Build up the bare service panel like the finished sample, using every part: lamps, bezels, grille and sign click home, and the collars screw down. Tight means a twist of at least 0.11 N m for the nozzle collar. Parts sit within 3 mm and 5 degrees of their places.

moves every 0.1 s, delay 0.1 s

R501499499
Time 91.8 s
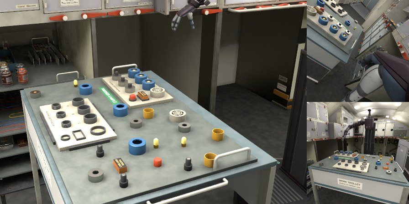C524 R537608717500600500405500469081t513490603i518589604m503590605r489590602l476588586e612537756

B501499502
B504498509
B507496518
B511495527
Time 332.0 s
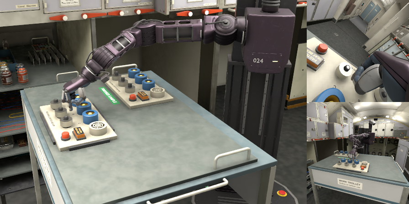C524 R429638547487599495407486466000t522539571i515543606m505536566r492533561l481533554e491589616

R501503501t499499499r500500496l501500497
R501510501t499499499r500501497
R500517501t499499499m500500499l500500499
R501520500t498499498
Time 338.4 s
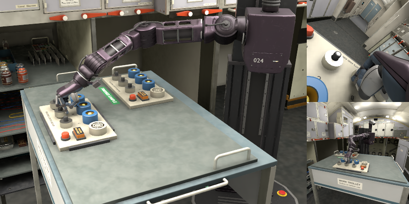C524 R420646554488599495407487466000t517536568i516534602m505536562r492534556l481532550e491591616

R477500509i499506502
R483500522i498507503
R494500531i499506502
R507499531i499502501
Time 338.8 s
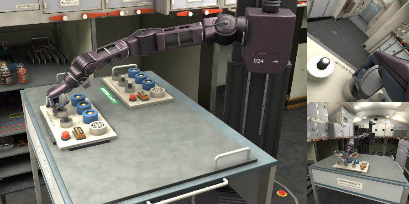C524 R413646555488599494407486466000t519537567i514544606m505536562r492534556l481532550e492596608

R518501521i500497499
R527500506i501494499
R527500491
R521500479i501494498
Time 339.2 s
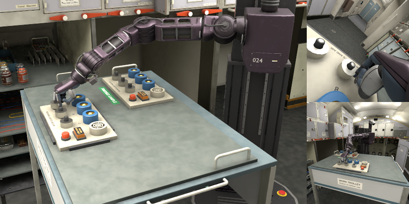C524 R418646565486599496407486467000t517537567i513546606m505536562r492534556l481532550e491587620

R509500469
R495500470i499500500
R482501481i499502501
R476501494i499504502e503519470
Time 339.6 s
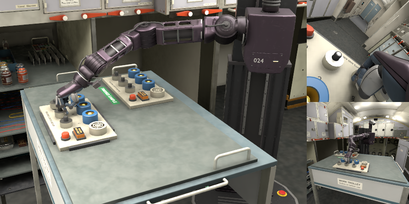C524 R420646554487599495407486466000t517537567i516534602m505536562r492534556l481532550e492591616

R478500509i499506503
R483499521
R493500531i499507502
R506499531i499501500
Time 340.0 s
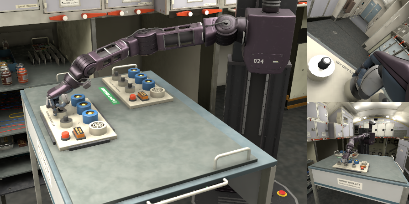C524 R413646555488599494407486466000t519537567i514544606m505536562r492534556l481532550e492596608

R516501527t499499501
R523503519i500494499
R528501495t499500500i501492498
R524500479t499500500i500494499
